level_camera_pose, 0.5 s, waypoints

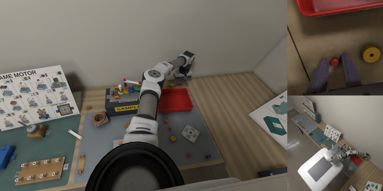R 267 651 619, 1 100 -1, -99 1 -14, 25. Base. Head -9 52. Camera 665, 0 79 61, 100 0 0
R567663405501600499401501486025 B500500500 E500500

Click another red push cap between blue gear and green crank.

R567662405501600499401501485000 B500501500 E496500
